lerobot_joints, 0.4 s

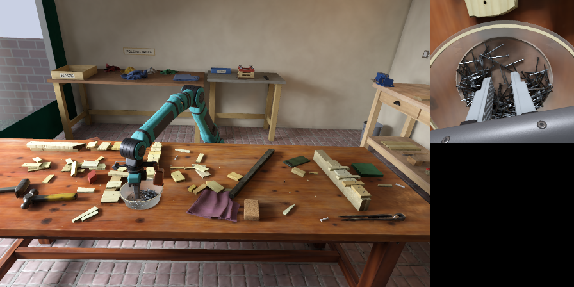R joints 22 32 71 0 76 -120, 898 -341 804, 0 0 -100, -99 -14 0, 25. Base. Camera 1886 -17 1543, -90 1 -44, 0 100 4
{"j1.pos": 22.1, "j2.pos": 32.3, "j3.pos": 71.4, "j4.pos": -0.2, "j5.pos": 75.8, "j6.pos": -119.9, "grip.pos": 23, "forward.pos": 0.0, "left.pos": 0.0, "turn_left.pos": 0.0}

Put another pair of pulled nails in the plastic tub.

{"j1.pos": 22.5, "j2.pos": 30.5, "j3.pos": 70.0, "j4.pos": -0.1, "j5.pos": 78.9, "j6.pos": -119.8, "grip.pos": 33, "forward.pos": 0.1, "left.pos": 0.0, "turn_left.pos": 0.0}
